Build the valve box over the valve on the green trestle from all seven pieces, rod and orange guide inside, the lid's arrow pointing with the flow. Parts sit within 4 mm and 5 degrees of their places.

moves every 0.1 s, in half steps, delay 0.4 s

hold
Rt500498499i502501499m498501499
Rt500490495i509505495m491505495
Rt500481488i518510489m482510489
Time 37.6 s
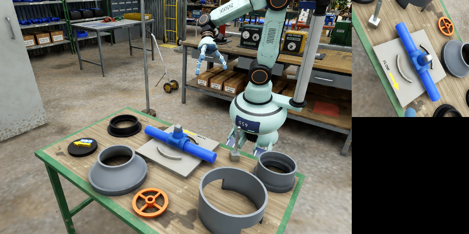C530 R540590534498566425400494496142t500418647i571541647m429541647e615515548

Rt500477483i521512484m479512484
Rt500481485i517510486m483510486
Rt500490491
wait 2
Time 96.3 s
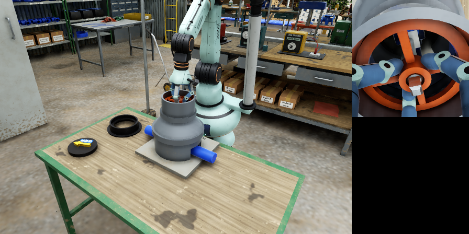C530 R506618492496600497402496483027t500482643i522510646m480509645e544513562

R500498500t500497500i502501500m497502500
R500480500t500495500i504502500m496503500
R500458500t500490501i505505500m494505500
R500440500t500491502i504505500m495505500
R500436500i502504501m497504501
R500460500t500497502
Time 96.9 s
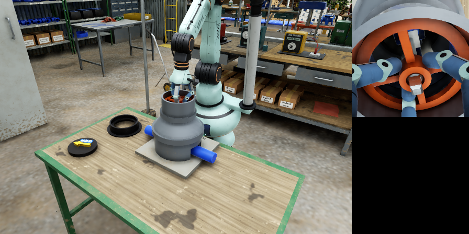C530 R506617492497600497402496483032t500479644i525511646m477510646e544513562

Rt500498501i499500500
Ri499500500
hold
R494498501t500493500i505503500m495503500
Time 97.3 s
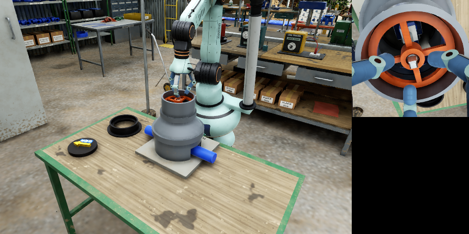C530 R506605492496600497402496483047t500470646i529516646m472516646e546514567

R473486507t500482500i515509500m485509500
R448474513t500471500i525515500m475514500
R426466518t500463500i531518500m469518500
R415462523502502500500t500466499i531518498m469518498
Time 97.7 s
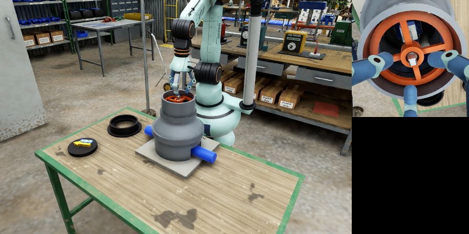C530 R506605492497600497402496483048t500468646i528516647m472516647e546514567

R410474528t500464490i534520489m466520489
R408492535502502501500t500467483i532518483m468519483
R413518540t500476485
R418540544502502501500t500488491
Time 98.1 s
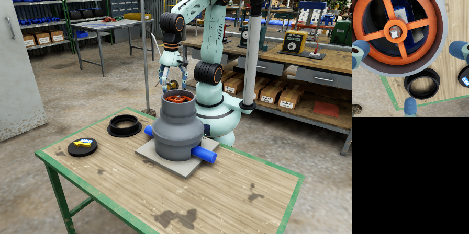C530 R491597496497600497401497483125t500428647i560535648m440535648e549513561

R427556546t500494495
R437564546502502501500
R441572547
R445576546502502500500
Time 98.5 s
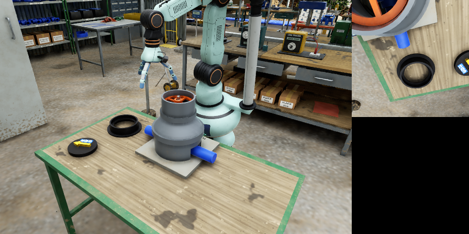C530 R474599503498600498401497484142t500399634i590552633m410552633e547514553

R449576543
R453578542
R455582544502502501500
R455580544
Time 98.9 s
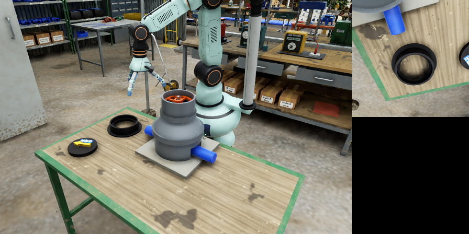C530 R458615515499600499401498486142t500394630i590552632m409553632e533515543

R455582544502502500500
R455580544
R455580544
R453582544500502500500
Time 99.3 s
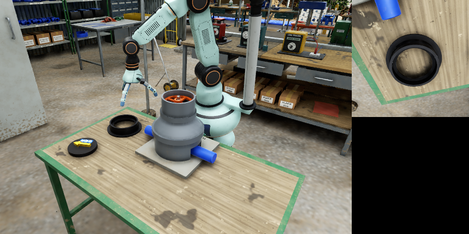C530 R449630523499600499401499487142t500394630i590552632m409553632e523518540

R455580542
R458574541
R465564535
R474546527
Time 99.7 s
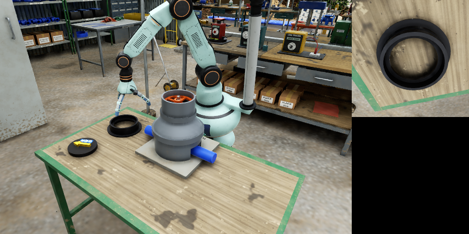C530 R438651535500600500401500488142t500394630i590552632m409553632e500527538

R487524513
hold
hold
hold
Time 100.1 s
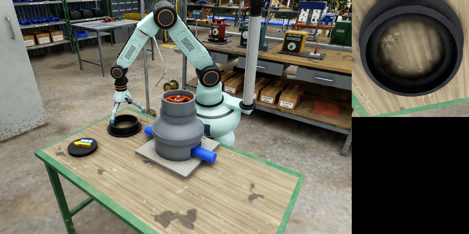C530 R431664542500600500401500489142t500394630i590552632m409553632e489534540

hold
R500524500t500507506i494497504m506496504
R502548501t500513510i489494508m511493508
R500554502t500513510i489494508m511493508
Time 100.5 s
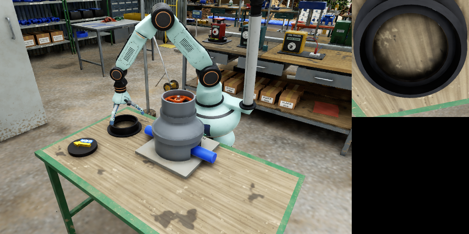C530 R430665543500600500401500489142t500394630i590552632m409553632e486536540

R500546500500502500500t500512509i490494508m510494509
R500528500t500511507i490494507m509495507
R500508500500500500500t500510506i491495507m510494507
Rt500510503i501501499m512493504
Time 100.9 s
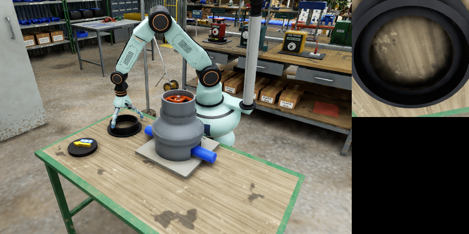C530 R430672543500600500401500489142t500403637i584548637m416549637e484539540

Rt500501500i493496503m507496503
Rt500512503i476485508m521488507
Rt500524506i460476510m536478508
R502502500t500530507i456474509m542476507
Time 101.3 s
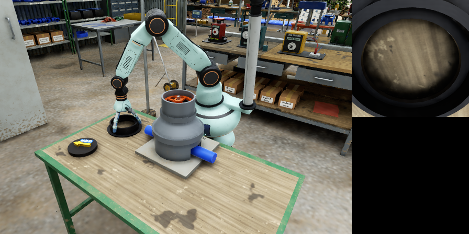C530 R430677543500600500401500489142t500414645i579546642m426543644e480542539

Ri458475508
Ri459475508
Rt500529506
hold
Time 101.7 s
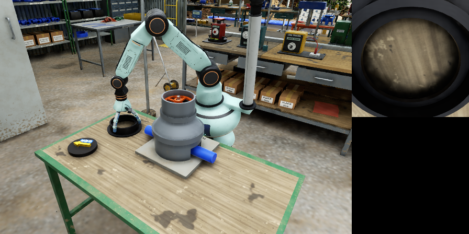C530 R430677543500600500401500489142t500415644i575543643m428541645e480542539

hold
R502500500
R502498500
R500494500i460473508m541476506
R500490500
R500484500
R500476500
R500468500
R500466500
R500452500
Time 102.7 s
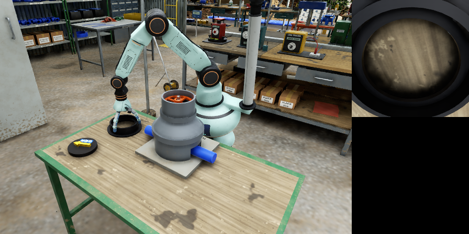C530 R430676543500600500401500489142t500416644i574544643m428542645e480542539

R500452500
R500468500i458476508m542476506
hold
hold
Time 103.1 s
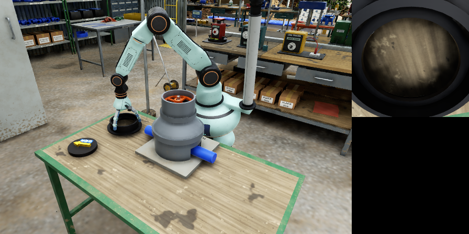C530 R430673543500600500401500489142t500415644i575543643m429541645e482540540

hold
R505476495
R509462487
R513446478
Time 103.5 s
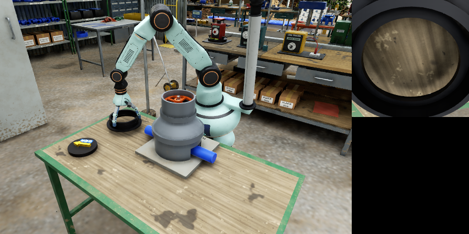C530 R430668543500600500401500489142t500415644i574543643m429541645e485537540

R516434471
R520418464
R525408459
R526400455
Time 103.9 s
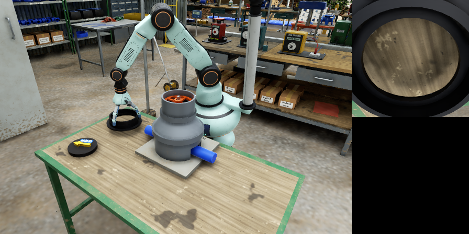C530 R431665542500600500401500489142t500415644i574543643m429541645e487536540

R526396455
R526398455
R526396453
R525394451
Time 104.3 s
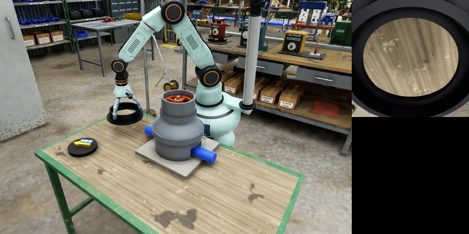C530 R435650534500600500401500489142t500415644i574543643m429541645e499528538

R528398452
R530400454
R532400453
R540400451
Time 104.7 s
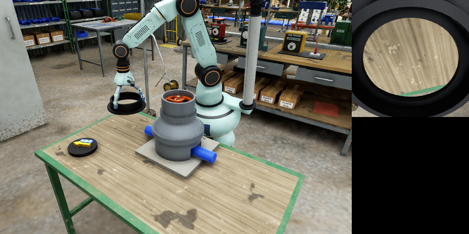C530 R440629524500600500401500489142t500415644i574543643m429541645e514521538

R546406452
R554414452
R562420452
R576436455
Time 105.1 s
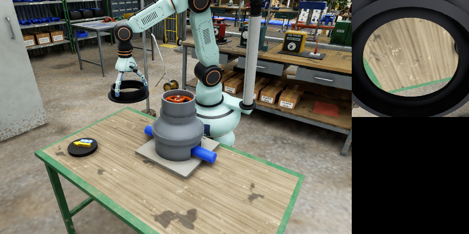C530 R447609513500600500401500489142t500415644i574543643m429541645e525517540

R586458463
R596482471
R600504478
R599522484
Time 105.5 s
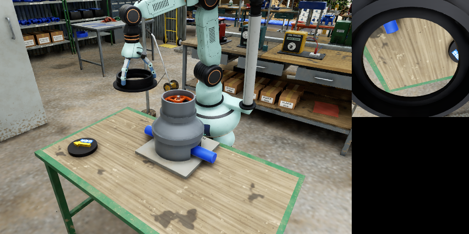C530 R458592502500600500401500489142t500415644i574543643m429541645e534515544

R598530489500500498500
R591530492
R583526492
R564518493
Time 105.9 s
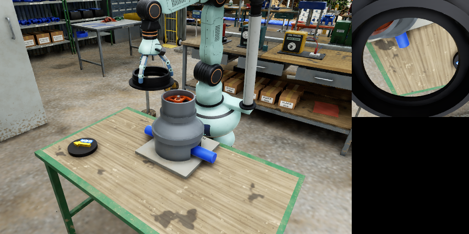C530 R478589495499600501401500489142t500415644i574543643m429541645e544514552

R546510495
R522500497
hold
R500490500
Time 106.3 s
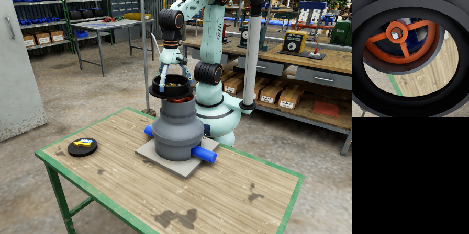C530 R499597493499600501401500489142t500415644i574543643m429541645e547513562

hold
hold
R500494500
R500500498
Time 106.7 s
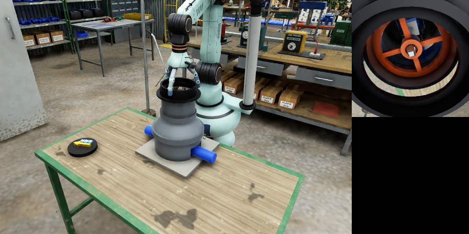C530 R505600492500600501401500489142t500415644i574543643m429541645e546514565

R500504498
R500506500
R500510500
R502514501
R502516501
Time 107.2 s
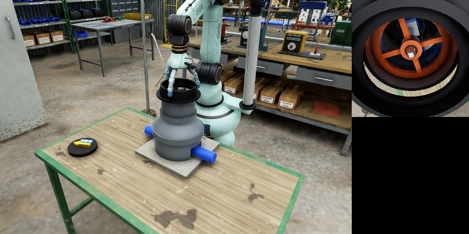C530 R505601492500600501401500489142t500415644i574543643m429541645e546514564

R500514500
R500504500
R500496502
hold
